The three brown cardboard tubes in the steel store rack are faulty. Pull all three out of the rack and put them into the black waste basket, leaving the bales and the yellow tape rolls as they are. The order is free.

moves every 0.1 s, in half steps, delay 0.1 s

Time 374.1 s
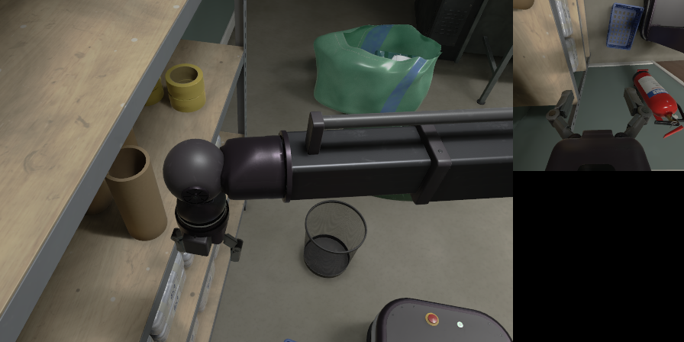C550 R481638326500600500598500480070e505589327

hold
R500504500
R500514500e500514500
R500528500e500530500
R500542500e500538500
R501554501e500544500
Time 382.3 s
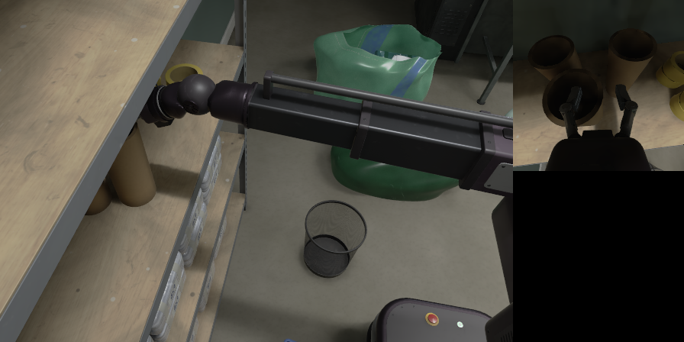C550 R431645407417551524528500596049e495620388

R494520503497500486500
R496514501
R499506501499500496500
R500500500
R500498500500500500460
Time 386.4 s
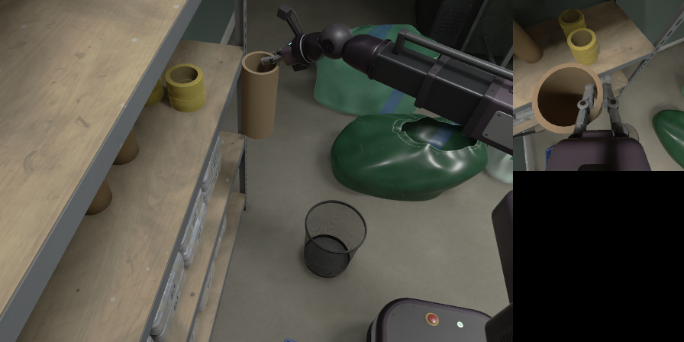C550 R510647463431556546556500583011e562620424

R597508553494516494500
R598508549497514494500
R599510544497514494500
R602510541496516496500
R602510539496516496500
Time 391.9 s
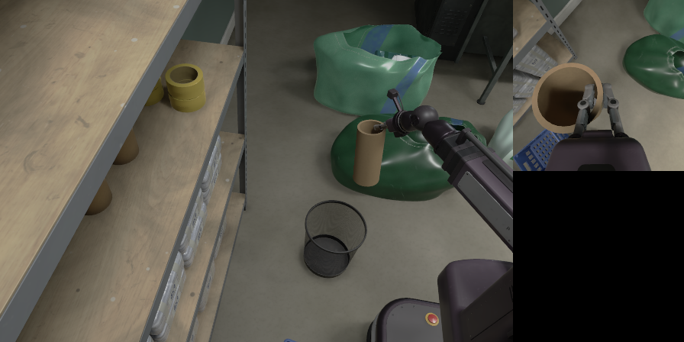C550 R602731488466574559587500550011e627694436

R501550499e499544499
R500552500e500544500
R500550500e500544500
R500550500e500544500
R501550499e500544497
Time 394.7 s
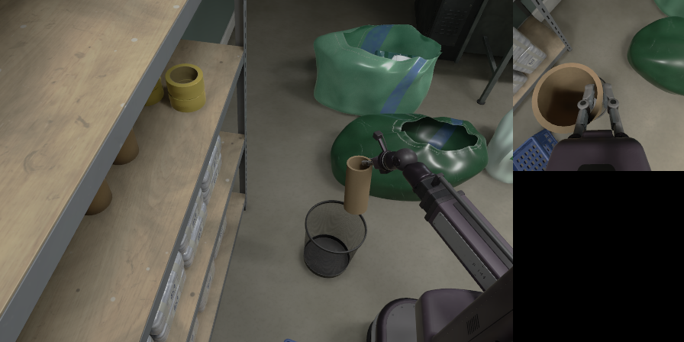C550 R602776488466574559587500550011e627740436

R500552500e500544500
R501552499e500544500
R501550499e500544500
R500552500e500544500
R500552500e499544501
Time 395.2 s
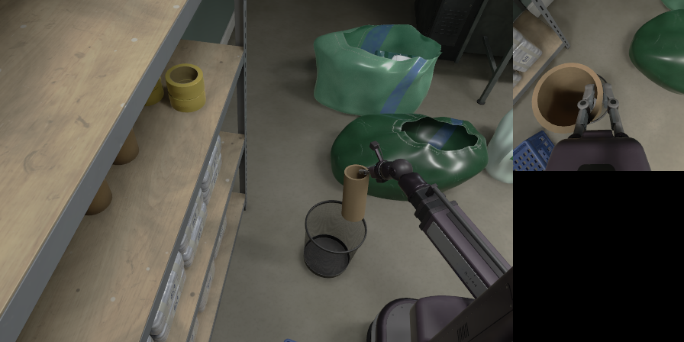C550 R602790488466574559587500550011e627755436

R500552500e500544500
R501552499e500544500
R500550500e499544499
R500550500e499544499
R500550500e500544500
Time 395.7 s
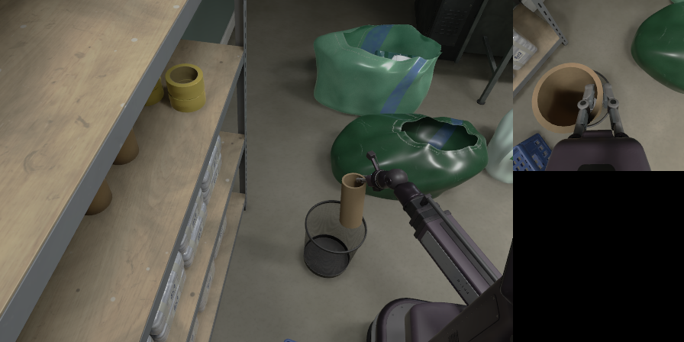C550 R602801488466574559587500550011e627765436

R501552499e500544500
R501550499e500544500
R500550500e500544500
R500552500e499544501
R500552500e499544501
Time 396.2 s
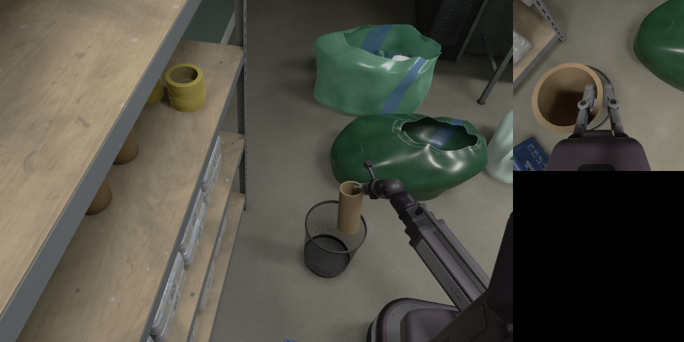C550 R602813488466573559587500550011e627777436

R500552500e500544500
R500552500e500544500
R500550500e499544499
R501550499e499544499
R501552499e500544500
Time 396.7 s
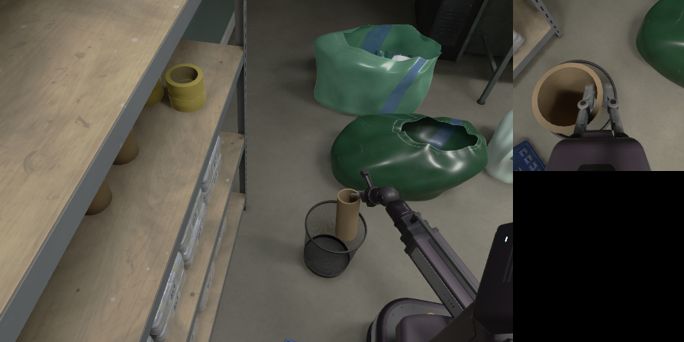C550 R602827488466574559587500550011e627792436

R500552500e500544500
R500550500e500544500
R500546500e500544497
R500540500e503544494
R500530500e501534496
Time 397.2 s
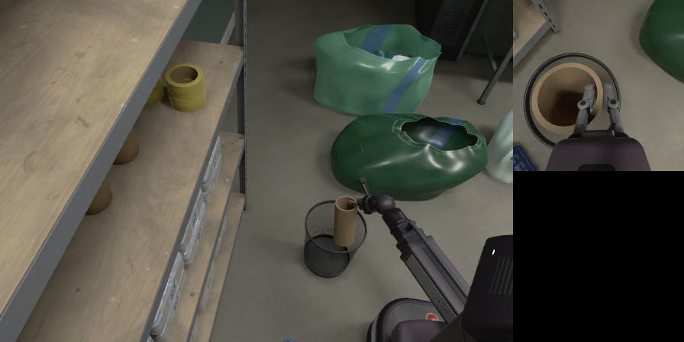C550 R602839488466573559587500550011e628805436

R501520499e500522497
R501510499e499514499
R500504500e499506499
Re500502500
R500500500
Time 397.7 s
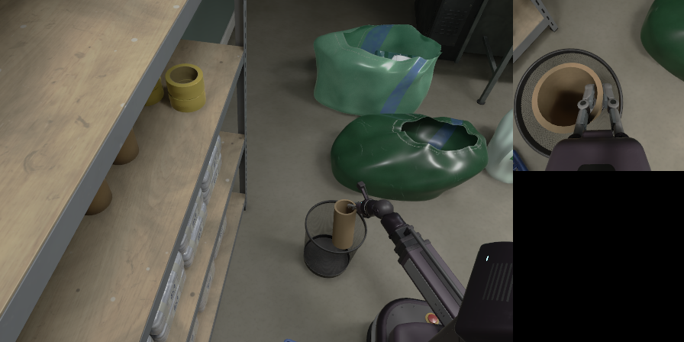C550 R602843488466573559587500550011e628808436

hold
hold
R500502500500500500538
hold
hold
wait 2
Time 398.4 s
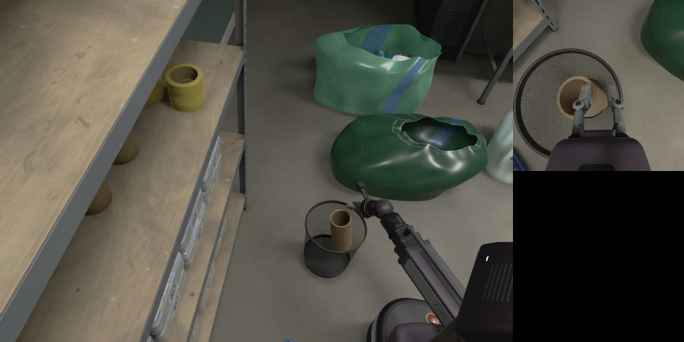C550 R602843488466573560587500550034e628808436

hold
hold
hold
hold
hold
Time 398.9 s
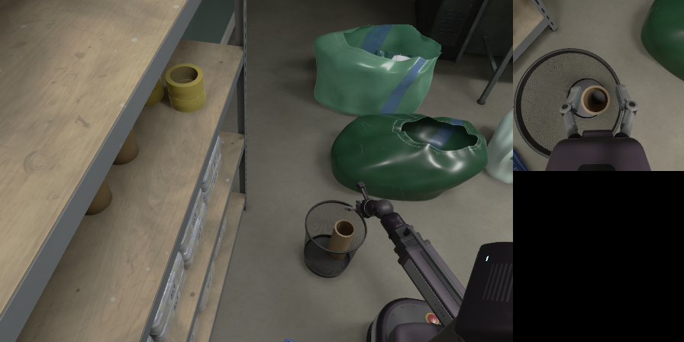C550 R602843488466573559587500550050e628808436

hold
hold
R500498500
R500496500
R500490500e499490499
R500482500e499482499
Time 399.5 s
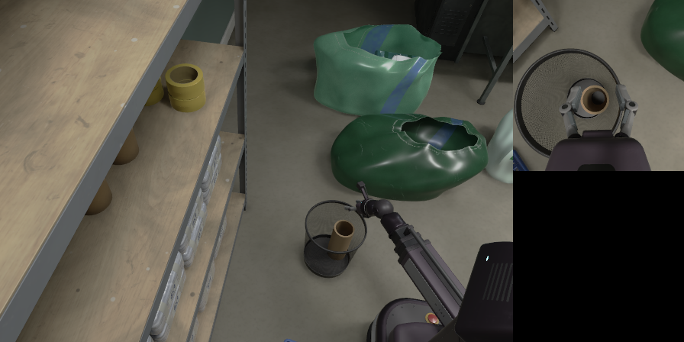C550 R602843488466573559587500550050e628807436

R500476500e499476499
R500468500e500470497
R500462500e501464499
R500458500e501458499
R500452500e500458497
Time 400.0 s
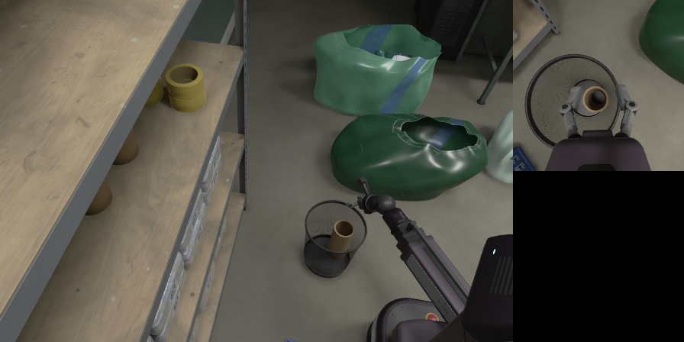C550 R602834488466573559587500550050e628798436

R500446500e501456496
R500444500e503456494
R500446500499500499500e501456496
R500446500e500456497
R500446500e501456499
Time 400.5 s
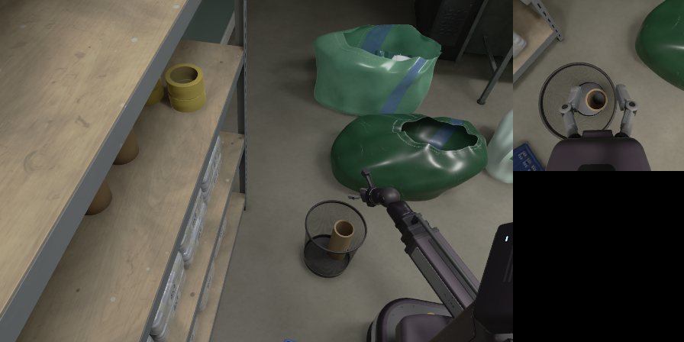C550 R602821488465571561587500550050e628786435

R500448500e501456499
R501446501e501456499
R501446501e501456499
R500446500e501456499
R500448500e500456497
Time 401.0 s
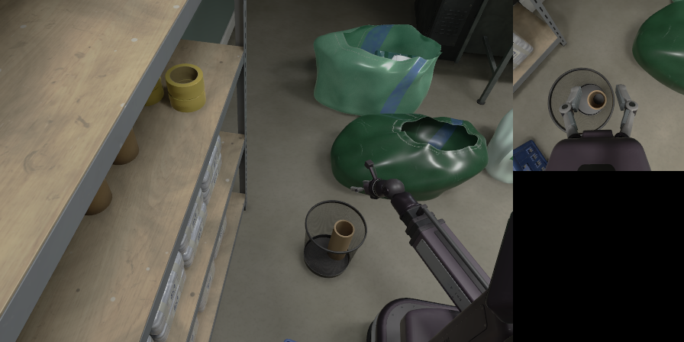C550 R602809488465571561587500550050e628776435

R500446500e500456497
R500446500e500456497
R500448500e500456500
R500448500e500456500
R500446500e501456499
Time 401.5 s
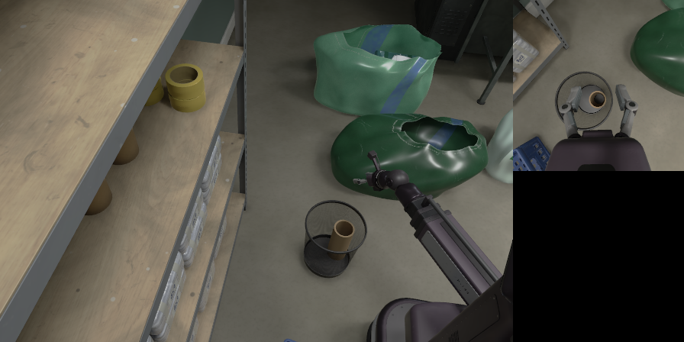C550 R602796488465571561587500550050e628761435

R500446500e500456497
R500446500e500456497
R500448500e500456500
R500448500e500456500
R500448500e500456500
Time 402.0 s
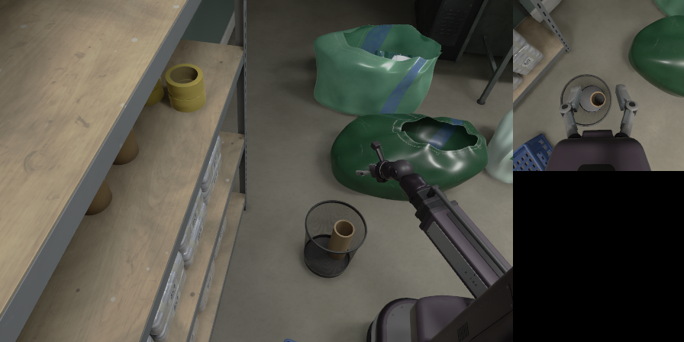C550 R602783488465571561587500550050e628748435

R500448500e500456500
R500446500e501456499
R500446500e501456499
R500448500e500456500
R500448500e500456500
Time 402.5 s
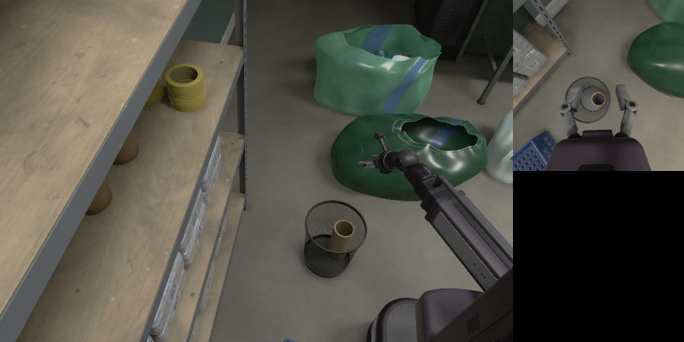C550 R602771488465571561587500550050e628736435

R500448500e500456500
R500448500e500456500
R500448500e500456500
R500448500e500456500
R501448501e500456500
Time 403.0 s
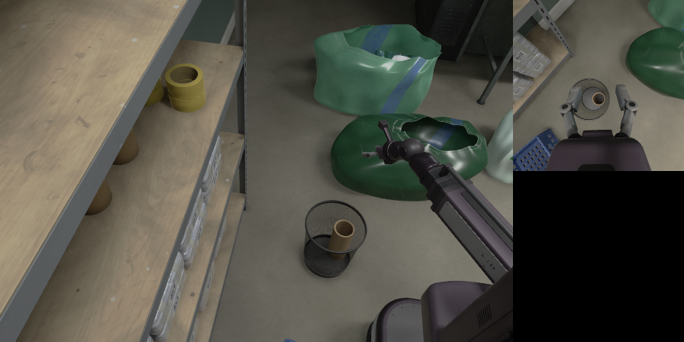C550 R602758488465571561587500550050e628723435

R501448501e500456500
R500450500e500456500
R500454500e499456501
R500462500e497458503
R500470500e497468503
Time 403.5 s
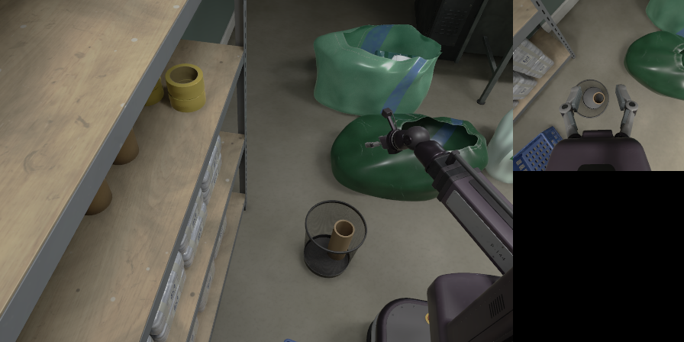C550 R602746488466572560587500550050e628711436

R500480500e499480501
R500488500e500488500
hold
hold
hold
R499498501
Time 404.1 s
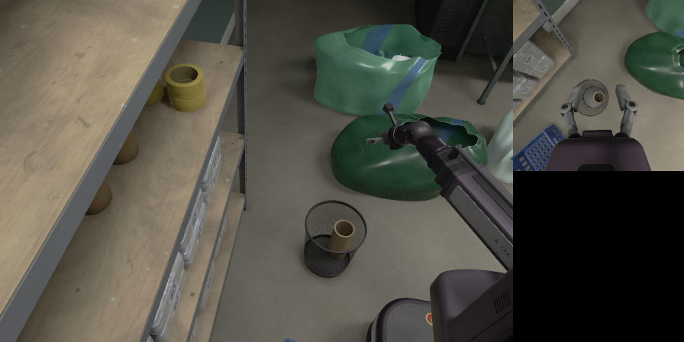C550 R602744488466573560587500550050e628708436

R499494501e500494500
R500486500e500486500
R501478499e500478500
R500470500e500470500
R500462500e500464500
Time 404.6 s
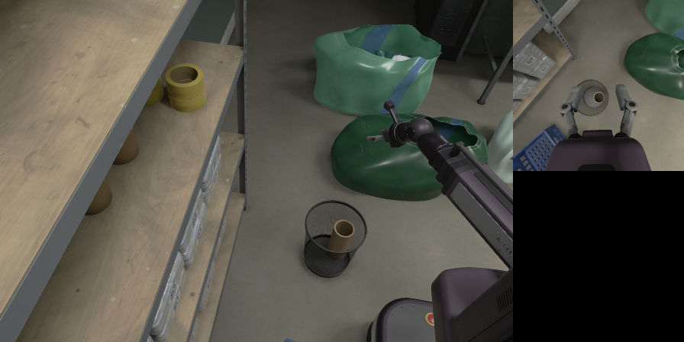C550 R602740488466573560587500550050e628705436

R500456500e500458500
R500450500e501456499
R501444501e501456496
R501444501e501456496
R500446500e500456497
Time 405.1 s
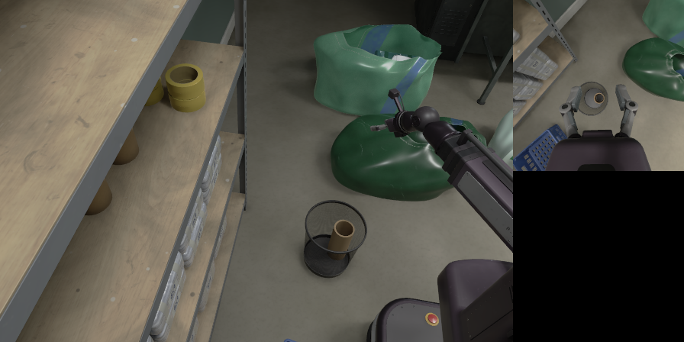C550 R602726488465571561587500550050e628692435

R500446500e500456497
R500448500e501456499
R500448500e500456500
R500446500e500456497
R500446500e500456497
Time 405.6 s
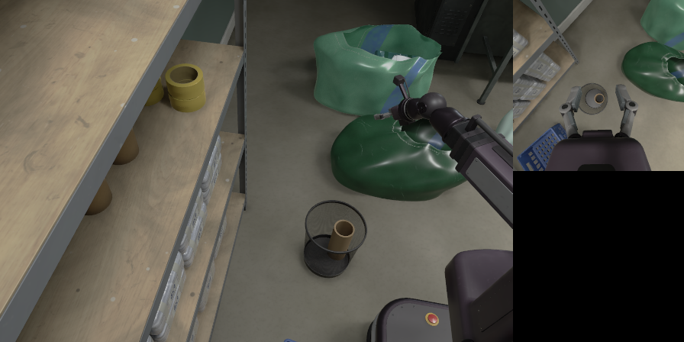C550 R602715488465571561587500550050e628682435

R500446500e501456499
R500450500e500456500
R500448500e500456500
R500448500e500456500
R500448500e500456500
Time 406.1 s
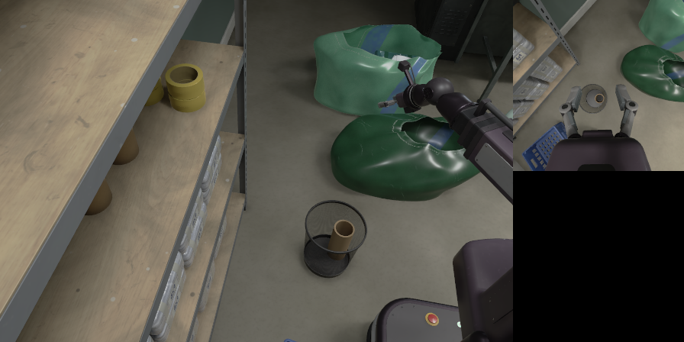C550 R602701488465571561587500550050e628667435

R500448500e500456500
R501448501e500456500
R501448501e500456500
R500446500e500456497
R500446500e500456497
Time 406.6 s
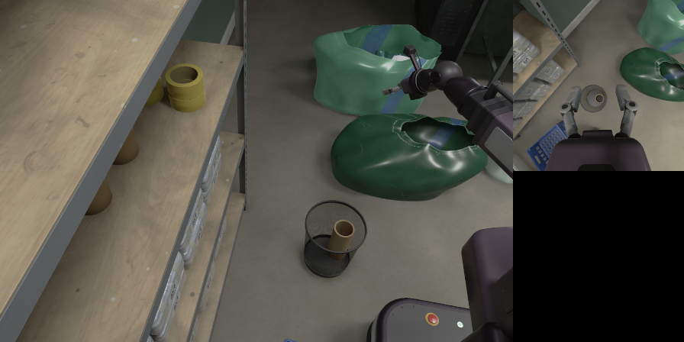C550 R602690488465571561587500550050e628657435

R500446500e500456497
R500448500e500456500
R500446500e500456500
R499448501e500456500
R500446500e500456500
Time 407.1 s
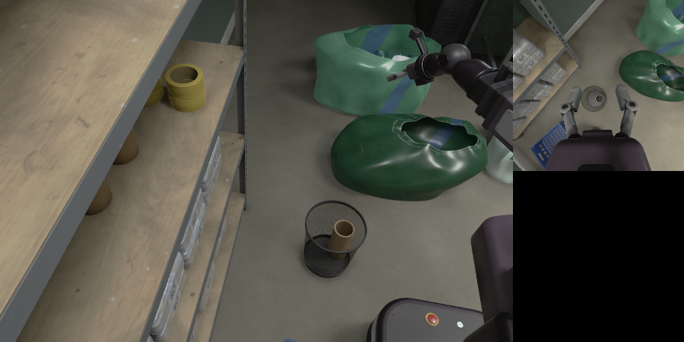C550 R602676488465571561587500550050e628642435

R500448500e500456500
R500448500e500456500
R500452500e499456501
R500458500e499456504
R501468501e499464504
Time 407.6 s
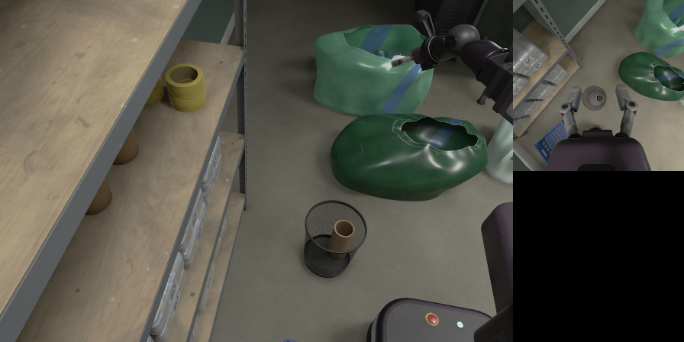C550 R602664488466572560587500550050e628629435

R501480501e499478501
R500490500e500490500
hold
hold
R472496500501496501500
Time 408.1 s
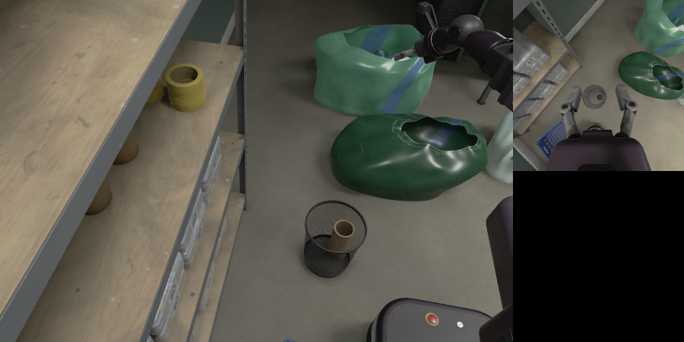C550 R602661488466573560587500550050e628626436

R439492499506492503500
R412490495507488504500
R398490490509486506500
R391488485507484507500
R390488481507484507500
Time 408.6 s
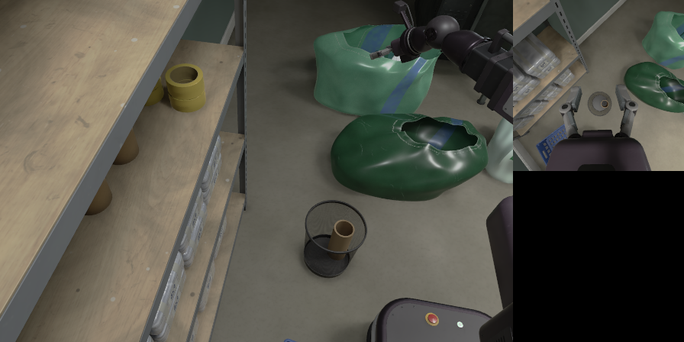C550 R579659486457567560581500559050e612626435

R389486478507484507500
R389486473507484507500
R392486467507484507500
R394486466507484507500
R395486461506486506500
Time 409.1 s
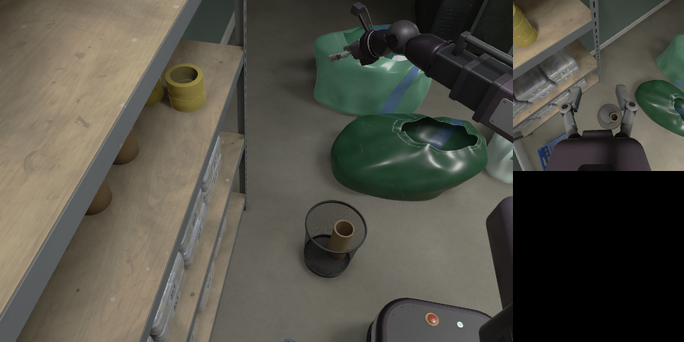C550 R550656479445561557572500569050e592626432

R396486457504486507500
R398486453506484508500
R401488450506484508500
R402488446506486508500
R402486443506486508500
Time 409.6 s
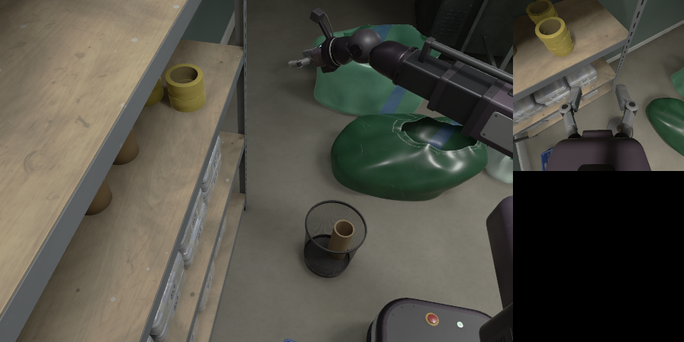C550 R522652467434554553562500578050e572626424

R405486440506484508500
R407486437504484507500
R412486433504486507500
R413486432503486508500
R414486427503486508500
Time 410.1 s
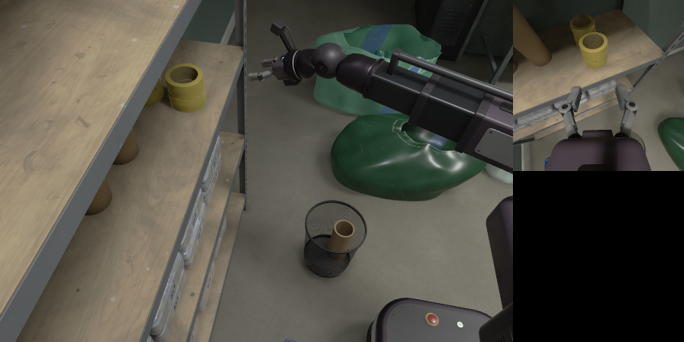C550 R499649452426548547553500585050e557626416

R416486426504486507500
R417486424504486507500
R420486424503486508500
R421486423503486508500
R421486420503486508500
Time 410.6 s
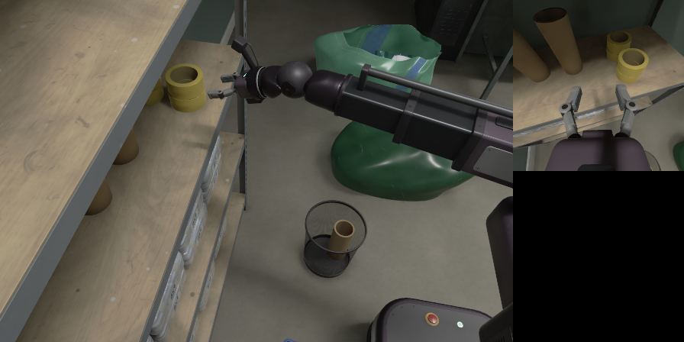C550 R474646430416540537541500591050e537626400

R421486420503488508500
R421488420501488507500
R420486422501488507500
R420486424503488508500
R417486427503488508500
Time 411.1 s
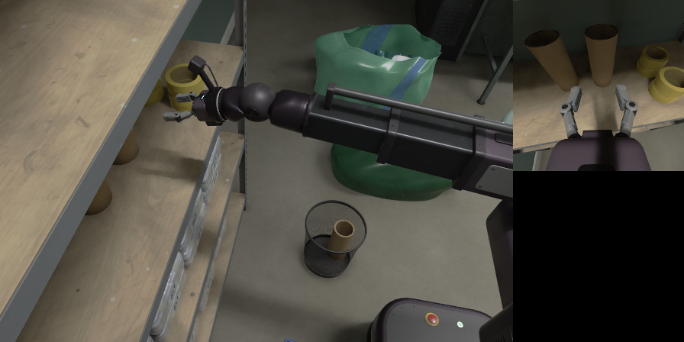C550 R452642409410533529531500595050e519626386

R413488432501488507500
R409488447501490507500
R406488467501494507500
R418492487
R438496503500498503500
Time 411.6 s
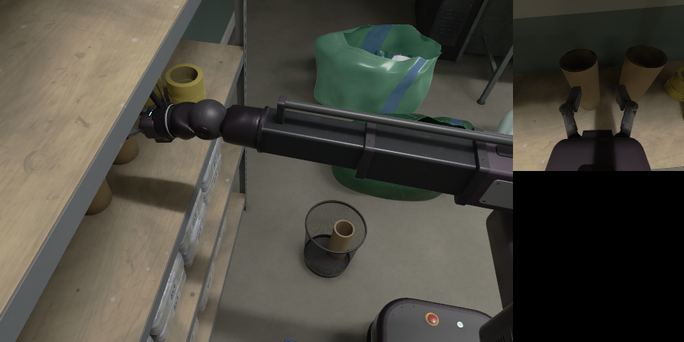C550 R428639397407527523524500597050e497626379

R468496507
hold
hold
hold
hold
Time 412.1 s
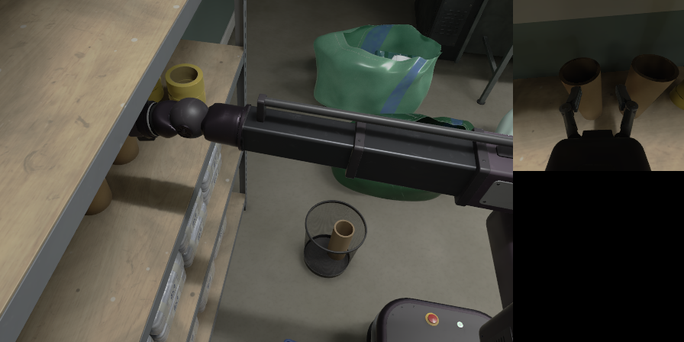C550 R424639398406527523524500597050e493626380

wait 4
R479500504
R456498510
R438500512
R434502513
R439508510500500494500
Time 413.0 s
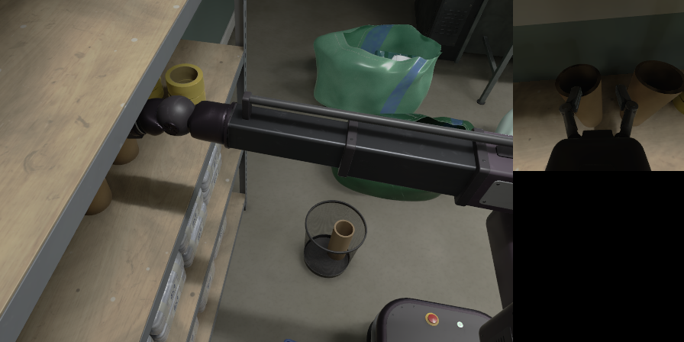C550 R414639400406527523524500597050e482626383

R451518510497500489500
R469524506497500486500
R484524504496500484500
R492522503497500486500
R493520501498500487500
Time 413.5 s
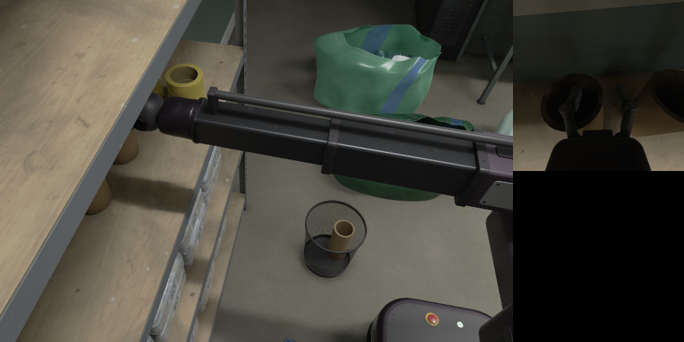C550 R404644402410537522524500597050e472626385

R496512501499500493500
hold
hold
R500500500500500500460
R500500500500500500460
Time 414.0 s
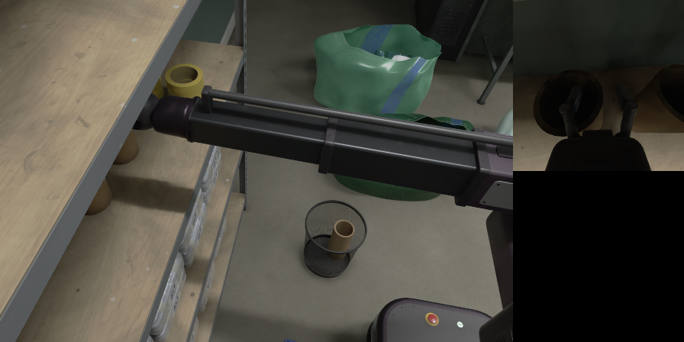C550 R403646402412541522524500597050e470626385

R500500500500500500460
R500500500500500500460
R500500500500500500467
hold
hold
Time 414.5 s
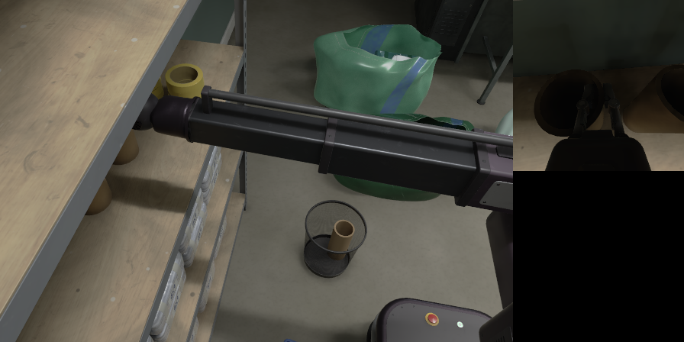C550 R403646402412542522524500597013e470626385

hold
R501498501
R508488500500500508500
R517474497503500517500
R523464494504500521500
R523466494503500520500
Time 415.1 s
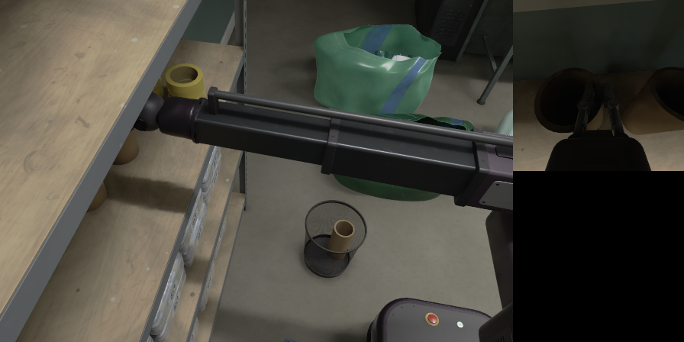C550 R405643402409534522524500597012e473626385

R514478497502500513500
R506490500
hold
hold
R528498494
R558498487
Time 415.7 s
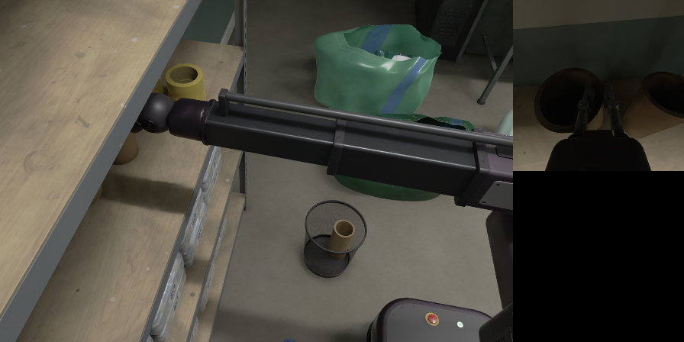C550 R408639401406527523524500597012e479626383

R586496481
R600498478
R606498478
R606498478
R607498479
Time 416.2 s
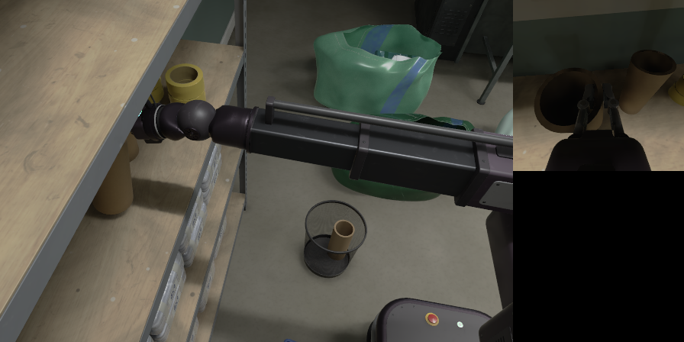C550 R433639395406527523524500597012e505626377

R609498483
R609500492500502500500
R608500502
R608502513499504499500
R606502526499506499500
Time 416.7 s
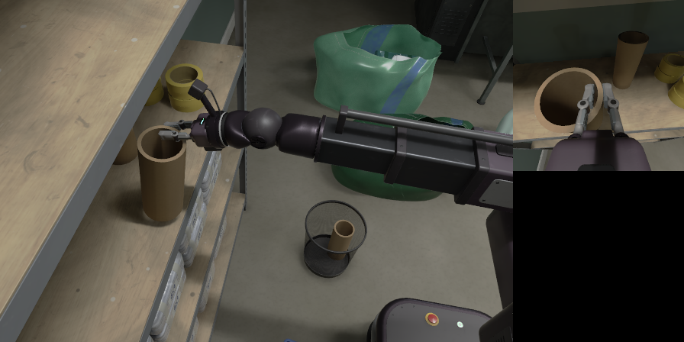C550 R459640392407528524524500597012e529626374

R602504539497508497500
R595506551499508496500
R587506563499510496500
R583506573499512496500
R574508581497512494500
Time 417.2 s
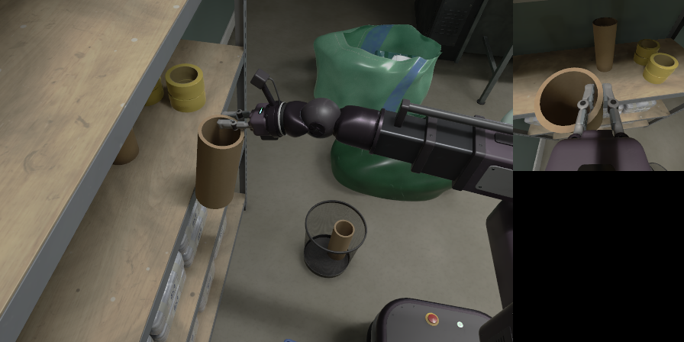C550 R488641405410531530532500595012e557626382

R569508587497512494500
R563510593497514494500
R559508594497514494500
R556508597497514494500
R556510597497514494500
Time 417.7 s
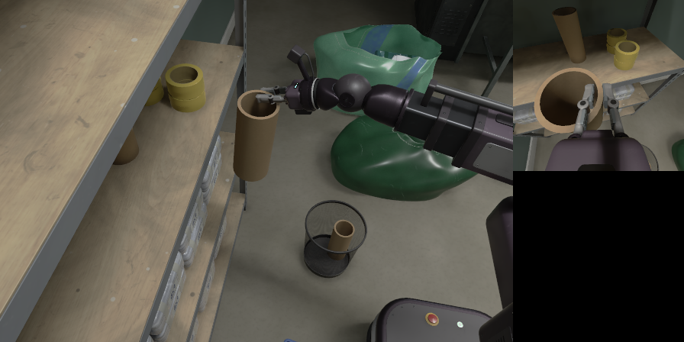C550 R507644428416537539542500591012e570626398

R557510596497514494500
R560510593496514496500
R565508591496514496500
R566510590497514494500
R569510587496514493500
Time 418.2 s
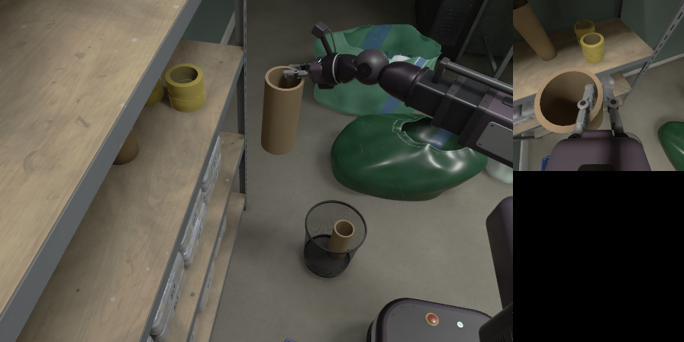C550 R524646453423542548553500585012e581626414

R574510584494514494500
R577508581496514496500
R579508580496514496500
R580508576497514494500
R583510573494514494500
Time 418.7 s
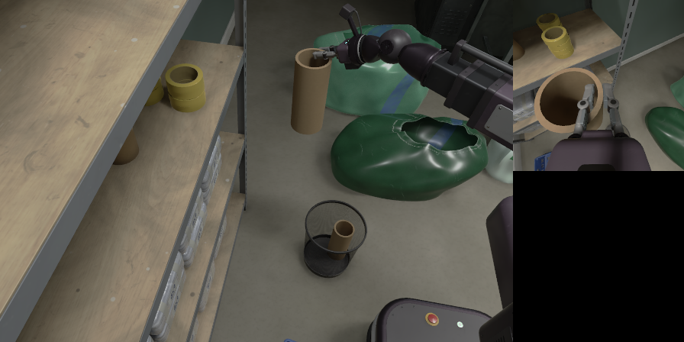C550 R544649474431547555562500578012e595626429

R586508570494514494500
R588508567496514496500
R588508561496514496500
R585510556496514496500
R571506547496512496500
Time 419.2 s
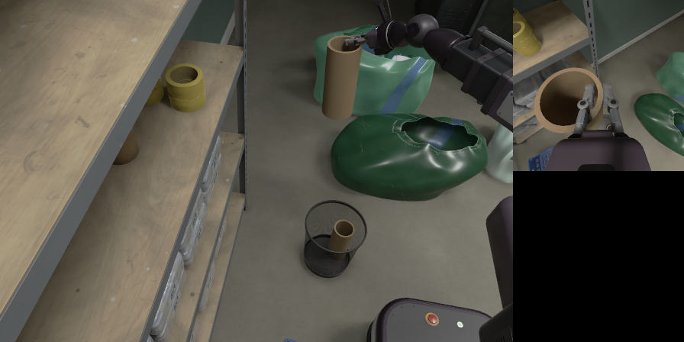C550 R568652491440552561571500570012e611626440

R555504535497508497500
R530502518
hold
hold
hold
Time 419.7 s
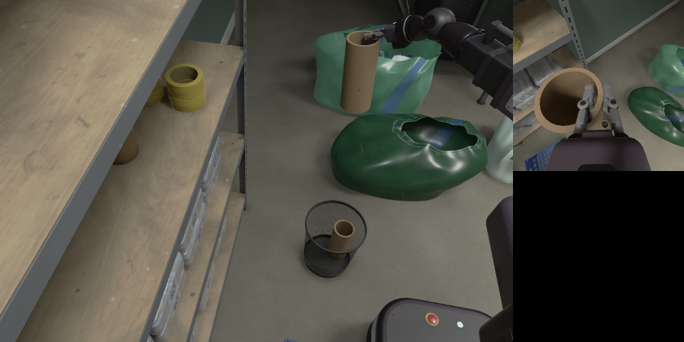C550 R578652497444554563574500567012e616626444

hold
hold
R500500500
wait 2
R500502500
R500506500
R500512500e499512499
R501518499e499518499
